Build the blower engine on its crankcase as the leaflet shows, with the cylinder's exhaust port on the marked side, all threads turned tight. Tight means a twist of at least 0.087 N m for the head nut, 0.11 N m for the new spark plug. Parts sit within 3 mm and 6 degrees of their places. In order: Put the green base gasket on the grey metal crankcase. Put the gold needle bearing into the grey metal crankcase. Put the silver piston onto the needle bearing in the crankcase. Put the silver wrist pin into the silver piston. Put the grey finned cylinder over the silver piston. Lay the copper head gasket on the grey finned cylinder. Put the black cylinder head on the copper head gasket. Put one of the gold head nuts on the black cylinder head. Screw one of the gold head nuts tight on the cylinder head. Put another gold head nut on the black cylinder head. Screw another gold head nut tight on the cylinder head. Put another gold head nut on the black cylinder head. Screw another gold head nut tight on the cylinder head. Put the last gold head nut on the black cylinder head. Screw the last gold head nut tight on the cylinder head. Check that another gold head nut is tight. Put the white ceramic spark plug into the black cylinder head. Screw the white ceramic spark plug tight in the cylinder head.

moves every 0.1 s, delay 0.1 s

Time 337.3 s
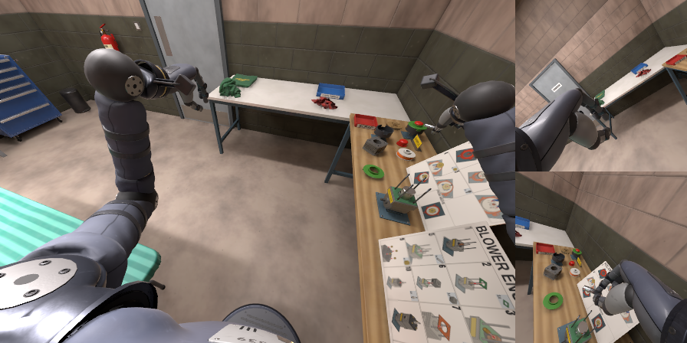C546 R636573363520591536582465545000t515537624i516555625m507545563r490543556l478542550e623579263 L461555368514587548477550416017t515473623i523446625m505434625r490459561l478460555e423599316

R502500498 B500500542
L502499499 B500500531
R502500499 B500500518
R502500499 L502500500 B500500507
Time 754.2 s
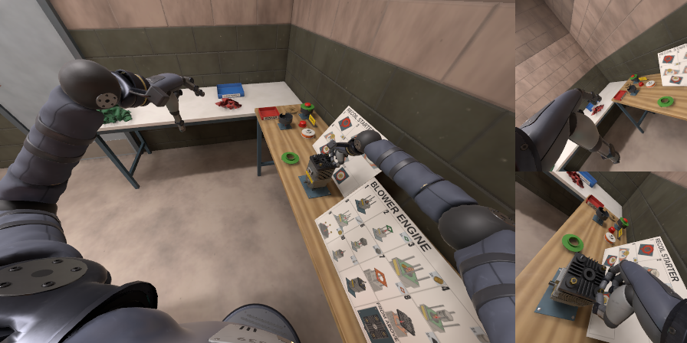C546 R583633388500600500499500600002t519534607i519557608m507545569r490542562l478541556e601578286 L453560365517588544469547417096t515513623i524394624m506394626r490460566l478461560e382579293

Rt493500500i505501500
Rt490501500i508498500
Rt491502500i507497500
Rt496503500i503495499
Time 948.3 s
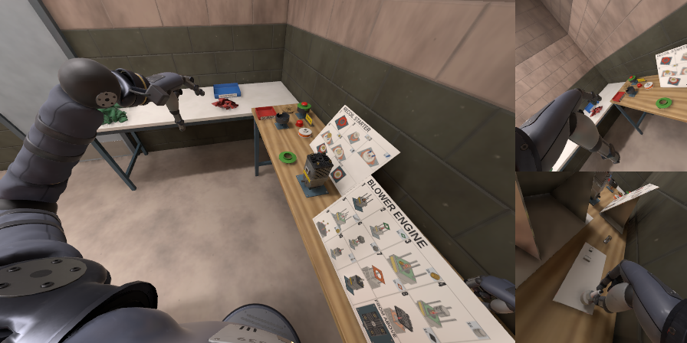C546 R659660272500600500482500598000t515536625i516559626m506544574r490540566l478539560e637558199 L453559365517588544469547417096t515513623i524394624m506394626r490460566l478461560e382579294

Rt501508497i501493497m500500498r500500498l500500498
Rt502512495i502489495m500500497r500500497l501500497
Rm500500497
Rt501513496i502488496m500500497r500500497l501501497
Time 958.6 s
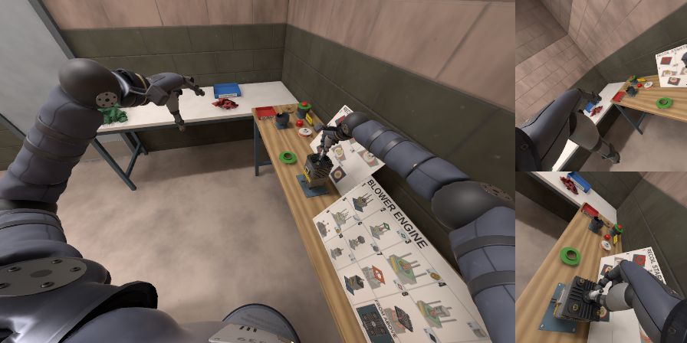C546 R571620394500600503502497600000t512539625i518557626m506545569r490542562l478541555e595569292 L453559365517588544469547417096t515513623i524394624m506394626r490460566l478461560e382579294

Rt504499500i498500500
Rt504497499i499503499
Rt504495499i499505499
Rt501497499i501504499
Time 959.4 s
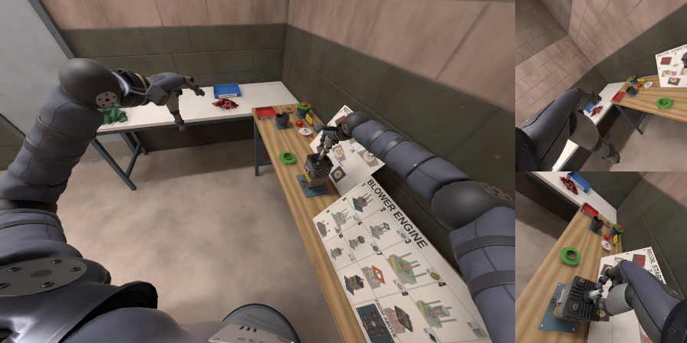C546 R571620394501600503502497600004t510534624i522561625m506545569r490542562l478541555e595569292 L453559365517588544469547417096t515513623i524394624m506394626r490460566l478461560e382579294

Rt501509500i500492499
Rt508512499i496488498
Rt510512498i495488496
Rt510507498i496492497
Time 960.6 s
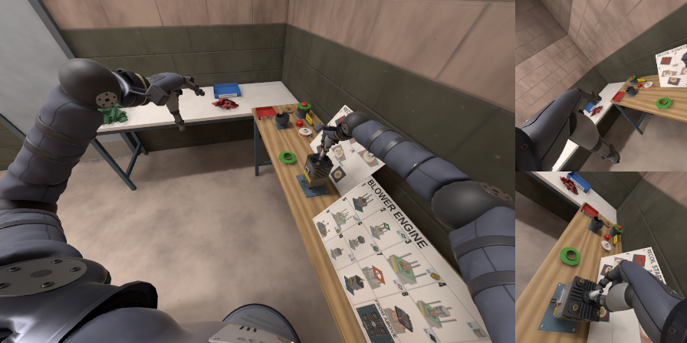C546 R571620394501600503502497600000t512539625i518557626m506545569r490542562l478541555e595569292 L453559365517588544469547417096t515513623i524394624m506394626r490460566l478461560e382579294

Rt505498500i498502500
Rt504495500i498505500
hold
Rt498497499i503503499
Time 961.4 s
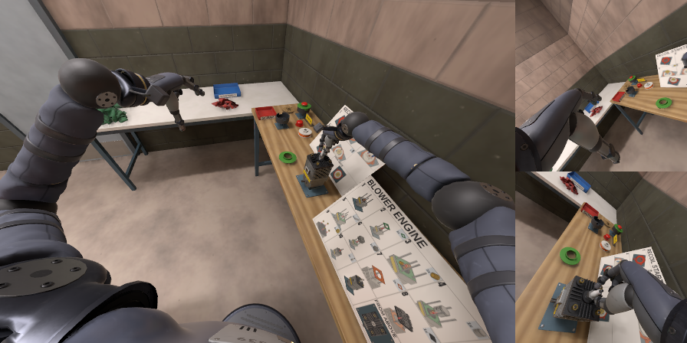C546 R571620394501600503502497600003t508535625i524560626m506545569r490542562l478541555e595569292 L453559365517588544469547417096t515513623i524394624m506394626r490460566l478461560e382579294

Rt506510499i497490498
Rt510512497i495488496
Rt511508498i496491497
Ri497492497
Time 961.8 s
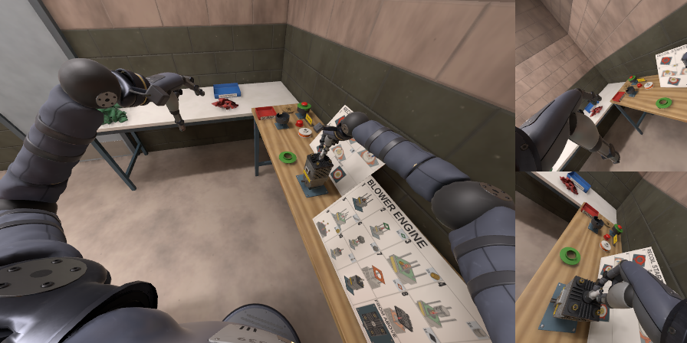C546 R571620394501600503502497600000t508542625i523555626m506545569r490542562l478541555e595569292 L453559365517588544469547417096t515513623i524394624m506394626r490460566l478461560e382579294

Ri497492497
Rt510509497i497491496
hold
Rt510511496i497489496
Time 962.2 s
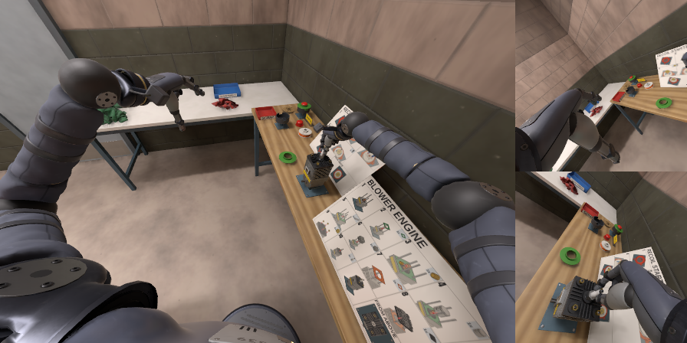C546 R571620394500600503502497600000t510540625i521556626m506545569r490542562l478541555e595569292 L453559365517588544469547417096t515513623i524394624m506394626r490460566l478461560e382579294

Rt510512496
hold
hold
Rt504499500i499501500
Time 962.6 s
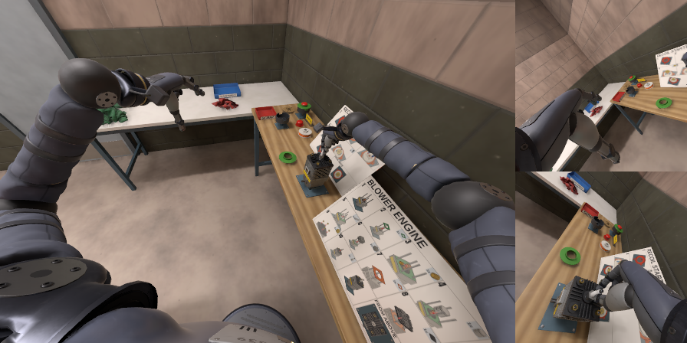C546 R571620394501600503502497600000t514538625i517557626m506545569r490542562l478541555e595569292 L453559365517588544469547417096t515513623i524394624m506394626r490460566l478461560e382579294

Rt504496500i499503500
Rt503495499i499505499
Rt500497499i501503499
Rt494499500i506501500
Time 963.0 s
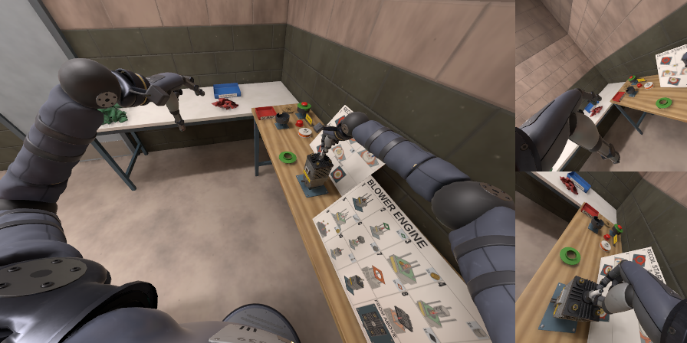C546 R571620394501600503502497600004t517534625i516561626m506545569r490542562l478541555e595569292 L453559365517588544469547417096t515513623i524394624m506394626r490460566l478461560e382579294

Rt490503500i509498500
Rt490505500i509496500
Rt495507500i504494500
Rt503509499i499492498
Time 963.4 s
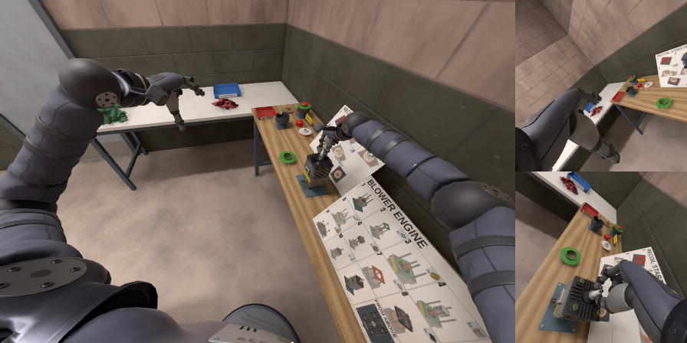C546 R571620394501600503502497600000t507537625i526559626m506545569r490542562l478541555e595569292 L453559365517588544469547417096t515513623i524394624m506394626r490460566l478461560e382579294

Rt508512498i495488497
Rt509511497i495488496
R500500500t510507499i496492498
Rt510507498
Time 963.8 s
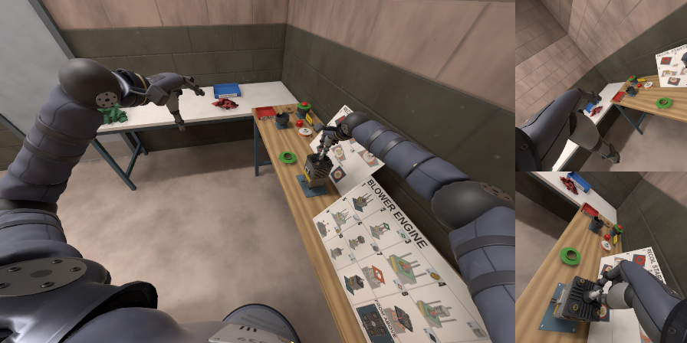C546 R571620394500600503502497600000t508541624i523554626m506545569r490542562l478541555e595569292 L453559365517588544469547417096t515513623i524394624m506394626r490460566l478461560e382579294

Rt511508498i498492497
Rt511510497i498491496
Rt510511496i497490495
Rt510512496
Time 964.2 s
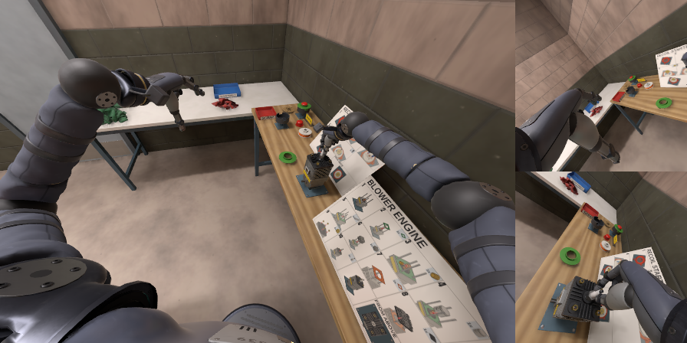C546 R571620394500600503502497600000t510539625i521556626m506545569r490542562l478541555e595569292 L453559365517588544469547417096t515513623i524394624m506394626r490460566l478461560e382579294

hold
Ri500488496
Rt508514495
Rt504498500i498502500
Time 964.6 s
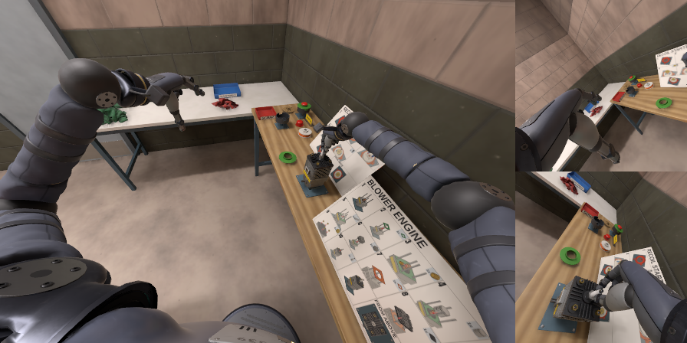C546 R571620394501600503502497600000t513538625i517557626m506545569r490542562l478541555e595569292 L453559365517588544469547417096t515513623i524394624m506394626r490460566l478461560e382579294

Rt504495500i498505500
Rt503495500i500505500
Rt497498500i504503500
Rt491501500i508499500
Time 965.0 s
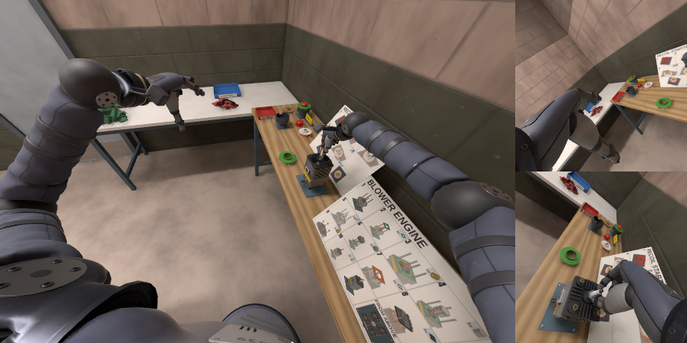C546 R571620394501600503502497600005t517534625i516562626m506545569r490542562l478541555e595569292 L453559365517588544469547417096t515513623i524394624m506394626r490460566l478461560e382579294

Rt489504500i510496500
Rt493506499i507495499
Rt500508499i501493499
Rt507511498i496489497
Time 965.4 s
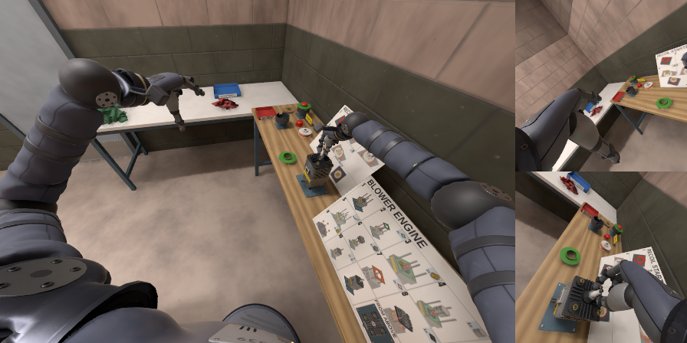C546 R571620394501600503502497600000t506538625i526558625m506545569r490542562l478541555e595569292 L453559365517588544469547417096t515513623i524394624m506394626r490460566l478461560e382579294

Rt510512498i495487497
Rt510507499i496492498
Ri497492497
Rt510508498i497492496
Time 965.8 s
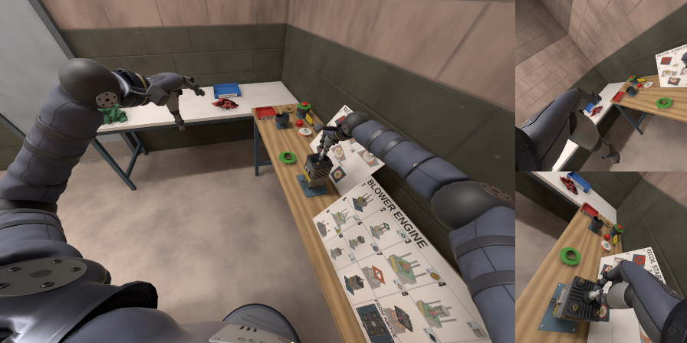C546 R571620394500600503502497600000t509541625i523555626m506545569r490542562l478541555e595569292 L453559365517588544469547417096t515513623i524394624m506394626r490460566l478461560e382579294

Rt510509497i497491496
Rt510510496
Rt510511496i497490496
Rt510512496i498489496
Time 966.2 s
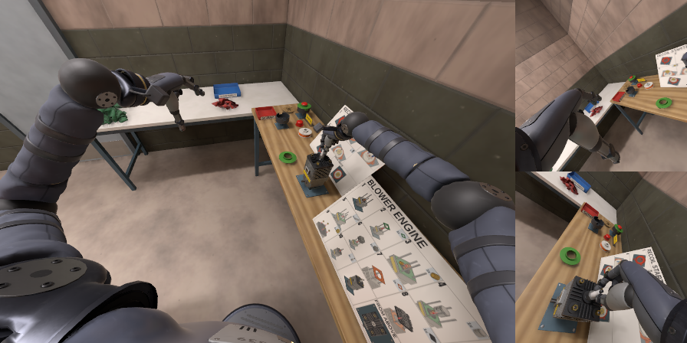C546 R571620394501600503502497600000t510539625i520556626m506545569r490542562l478541555e595569292 L453559365517588544469547417096t515513623i524394624m506394626r490460566l478461560e382579294

hold
hold
Rt505499500i498501500
Rt504496500i498504500
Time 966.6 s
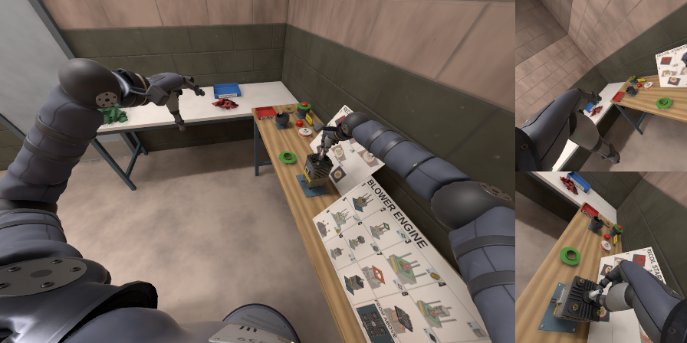C546 R571620394501600503502497600000t513538625i517557626m506545569r490542562l478541555e595569292 L453559365517588544469547417096t515513623i524394624m506394626r490460566l478461560e382579294

Rt504495500i499505500
Rt499497500i502503500
Rt494500500i507501500
Rt490503500i510497500
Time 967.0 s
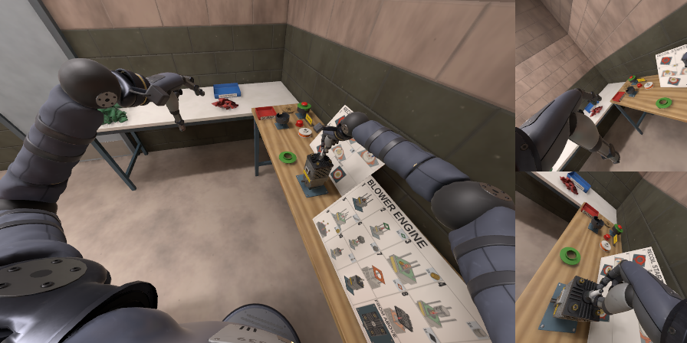C546 R571620394501600503502497600005t516534625i517562626m506545569r490542562l478541555e595569292 L453559365517588544469547417096t515513623i524394624m506394626r490460566l478461560e382579294

Rt491505500i509496500
Rt496507499i503494499
Rt504510499i498491498
Rt509512497i495488496
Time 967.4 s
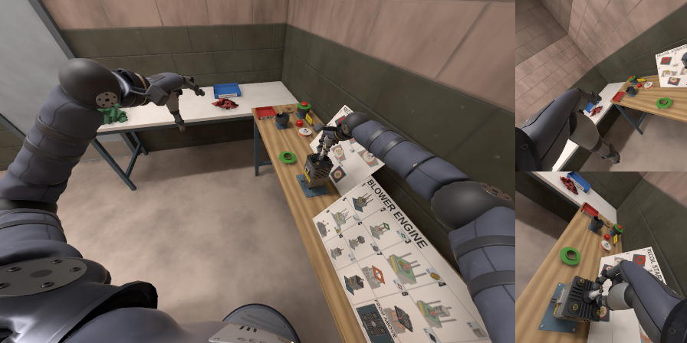C546 R571620394501600503502497600000t506539625i526557626m506545569r490542562l478541555e595569292 L453559365517588544469547417096t515513623i524394624m506394626r490460566l478461560e382579294

Rt511508499
Ri496492497
R500500500t510508498
Rt510509497
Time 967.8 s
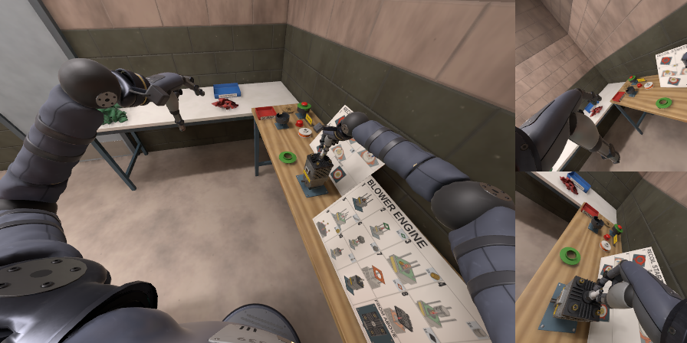C546 R571620394501600503502497600000t509540625i522555626m506545569r490542562l478541555e595569292 L453559365517588544469547417096t515513623i524394624m506394626r490460566l478461560e382579294

Ri497491496
Rt510511496i497490496
Ri497489496
hold
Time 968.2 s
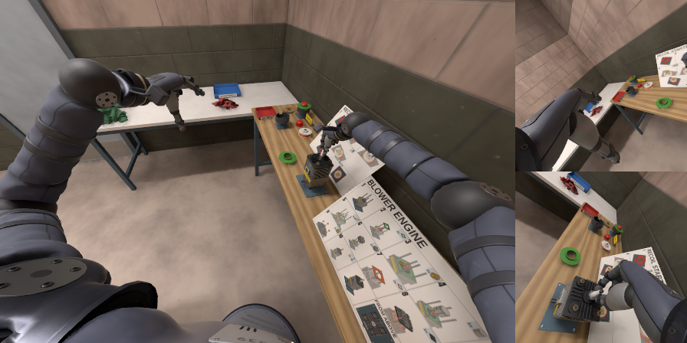C546 R571620394501600503502497600000t511539625i519556626m506545569r490542562l478541555e595569292 L453559365517588544469547417096t515513623i524394624m506394626r490460566l478461560e382579294

Rt509513495
Rt505500500i499501500
Rt504497500i499503500
Rt503496500i499505500
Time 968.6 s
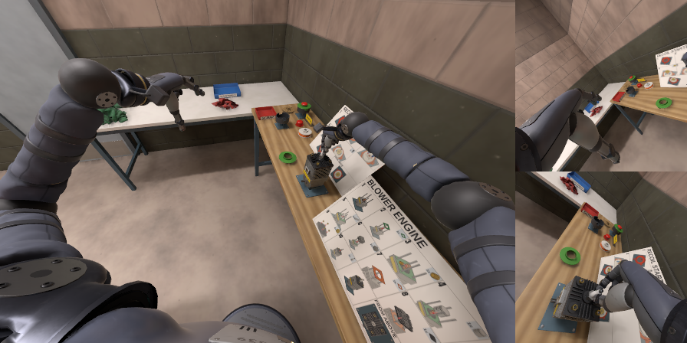C546 R571620394501600503502497600000t514537625i516558626m506545569r490542562l478541555e595569292 L453559365517588544469547417096t515513623i524394624m506394626r490460566l478461560e382579294

Rt501497499i501504499
Rt495499500i505502500
Rt491502500i509499500
Rt489504500i509496500
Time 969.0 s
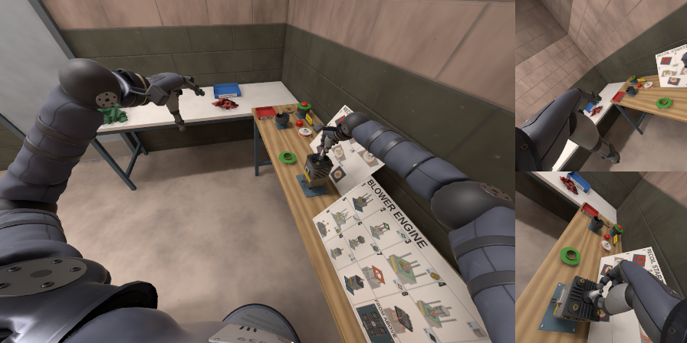C546 R571620394501600503502497600005t514534625i519562626m506545569r490542562l478541555e595569292 L453559365517588544469547417096t515513623i524394624m506394626r490460566l478461560e382579294

Rt494506500i506494500
Rt501508499i500492499
Rt508512498i496488497
Rt510512497i495488496
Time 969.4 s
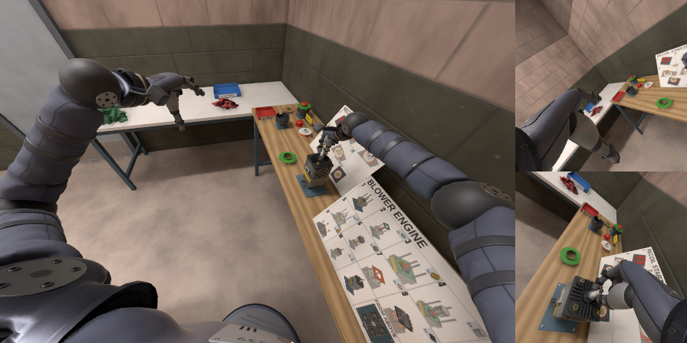C546 R571620394501600503502497600000t507540625i525555625m506545569r490542562l478541555e595569292 L453559365517588544469547417096t515513623i524394624m506394626r490460566l478461560e382579294

Rt510507498i496492497
Rt510508498
Rt510508498i497492497
Rt510510497i497491496
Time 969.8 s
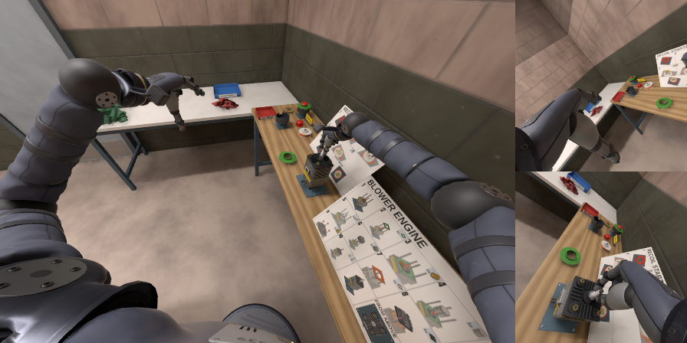C546 R571620394501600503502497600000t509540625i522555626m506545569r490542562l478541555e595569292 L453559365517588544469547417096t515513623i524394624m506394626r490460566l478461560e382579294

Ri497491496
Rt511511496i497490496
hold
Rt510513496i499488496
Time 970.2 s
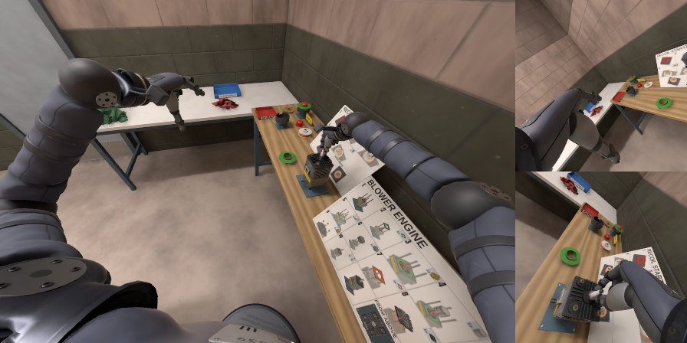C546 R571620394500600503502497600000t511539625i519556626m506545569r490542562l478541555e595569292 L453559365517588544469547417096t515513623i524394624m506394626r490460566l478461560e382579294

R500500499
Rt504499500i498502500
Rt503496500i498505500
Rt502495499
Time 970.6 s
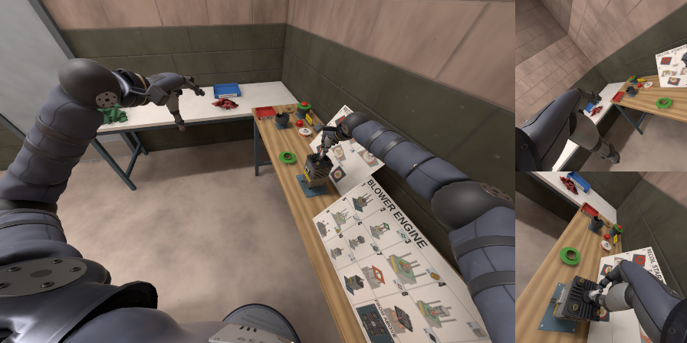C546 R571620394501600503502497600000t515537625i516559626m506545569r490542562l478541555e595569292 L453559365517588544469547417096t515513623i524394624m506394626r490460566l478461560e382579294

Rt498497499i503503499
R500500500t493500500i508500500
Rt490504500i510497499
Rt492506500i508495500
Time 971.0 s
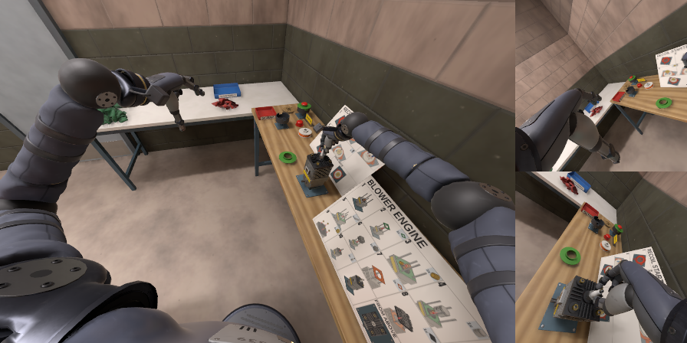C546 R571620394501600503502497600005t512534625i521562626m506545569r490542562l478541555e595569292 L453559365517588544469547417096t515513623i524394624m506394626r490460566l478461560e382579294

Rt498507500i502493499
Rt505510499i497490498
Rt509512498i494487497
Rt511508499i496492498
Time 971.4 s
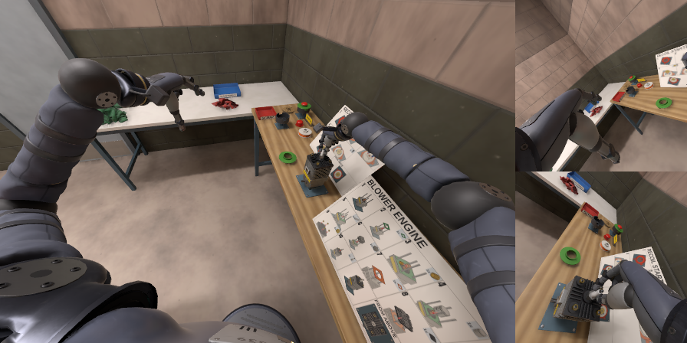C546 R571620394501600503502497600000t508541625i524554625m506545569r490542562l478541555e595569292 L453559365517588544469547417096t515513623i524394624m506394626r490460566l478461560e382579294

Rt510507498
Rt511508498i498492497
Rt510509497i497492496
Rt510510496i497491495
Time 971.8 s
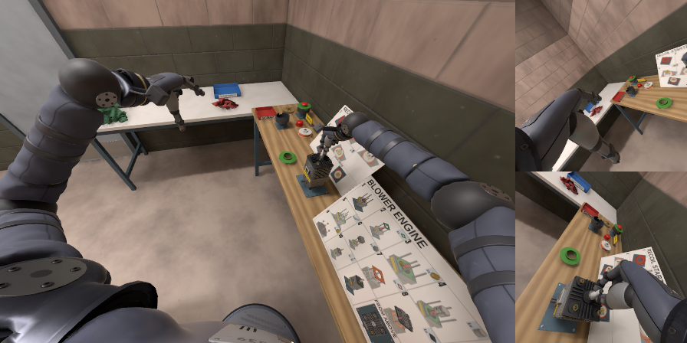C546 R571620394500600503502497600000t510540625i522555626m506545569r490542562l478541555e595569292 L453559365517588544469547417096t515513623i524394624m506394626r490460566l478461560e382579294

Rt510511496i497490495
Rt510512496
Rt509513496i498488496
hold
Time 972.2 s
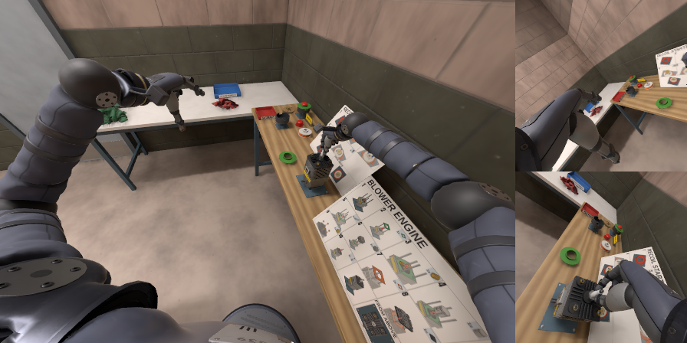C546 R571620394501600503502497600000t512538625i518557625m506545569r490542562l478541555e595569292 L453559365517588544469547417096t515513623i524394624m506394626r490460566l478461560e382579294

Rt504500500i498501500
Rt504497500i500503500
Rt503496500i500505500
Rt500497500i502503500
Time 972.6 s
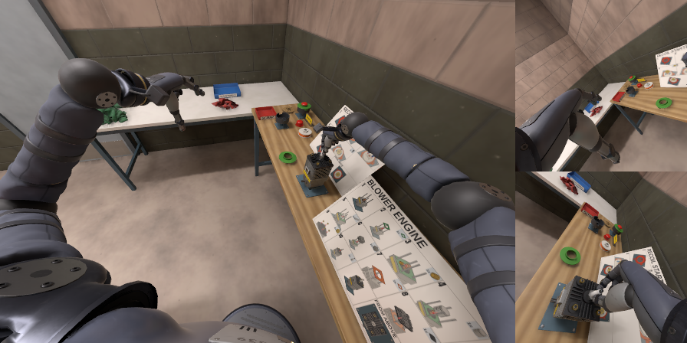C546 R571620394501600503502497600002t516536625i516559626m506545569r490542562l478541555e595569292 L453559365517588544469547417096t515513623i524394624m506394626r490460566l478461560e382579294

Rt494499500i506501500
Rt490502500i509498500
Rt490505500i509496500
Rt495506499i505494499
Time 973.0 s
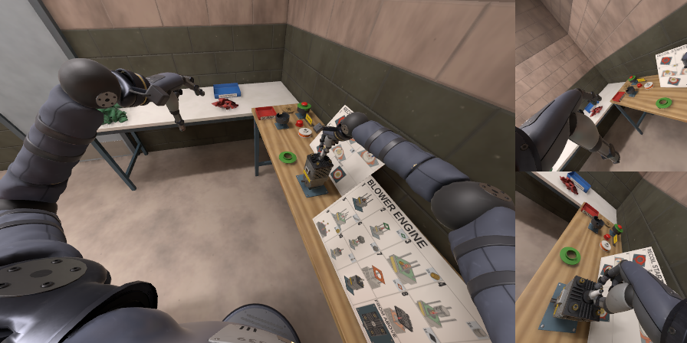C546 R571620394501600503502497600003t510535625i523561626m506545569r490542562l478541555e595569292 L453559365517588544469547417096t515513623i524394624m506394626r490460566l478461560e382579294

Rt503509498i499491498
Rt508512498i495488497
Rt509511498i494488497
Rt510507499i496492498
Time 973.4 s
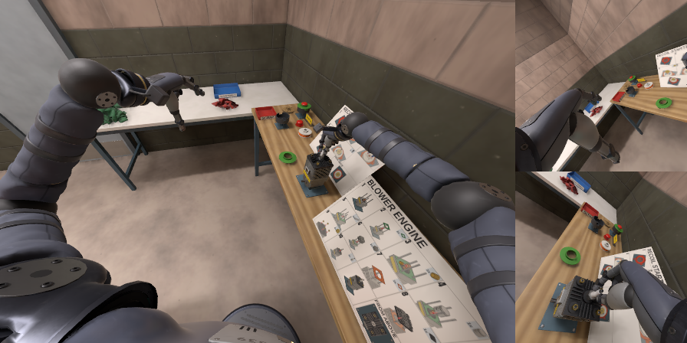C546 R571620394501600503502497600000t508541625i524554625m506545569r490542562l478541555e595569292 L453559365517588544469547417096t515513623i524394624m506394626r490460566l478461560e382579294

Rt510508498
Rt511508497i498492496
Rt511510497
Rt511511496i497490495
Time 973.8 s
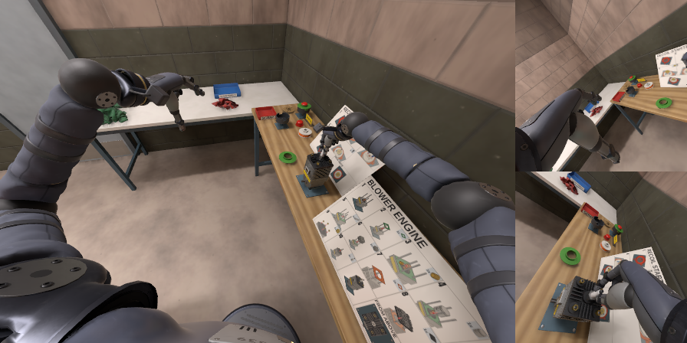C546 R571620394500600503502497600000t509540625i522555626m506545569r490542562l478541555e595569292 L453559365517588544469547417096t515513623i524394624m506394626r490460566l478461560e382579294

hold
Ri498489496
Rt509513496i499488496
hold
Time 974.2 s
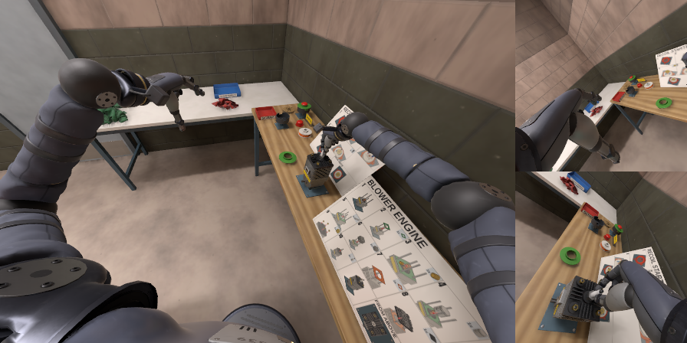C546 R571620394501600503502497600000t512538625i518557626m506545569r490542562l478541555e595569292 L453559365517588544469547417096t515513623i524394624m506394626r490460566l478461560e382579294

Rt505498500i498502500
Rt503495500i498505500
Rt502496499i500505499
Rt496498499i504503499
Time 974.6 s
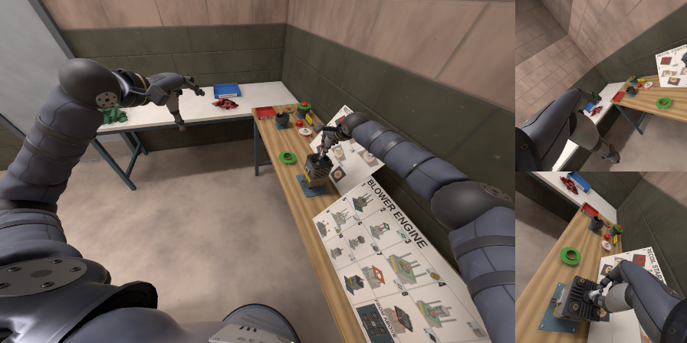C546 R571620394501600503502497600003t517535625i516560626m506545569r490542562l478541555e595569292 L453559365517588544469547417096t515513623i524394624m506394626r490460566l478461560e382579294

Rt491501500i508499500
R500500500t489504500i509496500
Rt493505500i507495500
Rt500508499i501493499
